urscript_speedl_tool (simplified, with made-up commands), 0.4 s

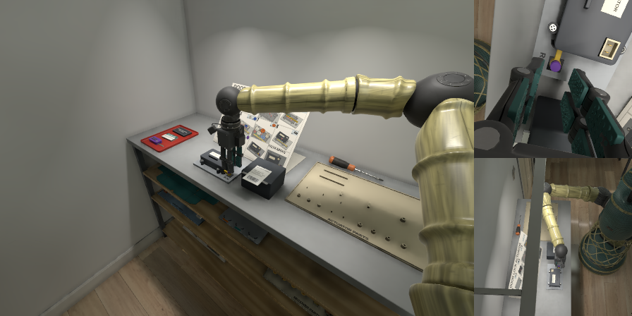R -19 417 590, 1 100 1, 64 -1 77, 32. Base. Camera 491, 0 55 83, 100 0 0

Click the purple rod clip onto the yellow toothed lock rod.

speedl(in_tool([-0.003, -0.003, 0.062, 0.00, 0.00, -0.01]), a=5)
rq_move(199)
set_base([0.000, 0.000, 0.000])
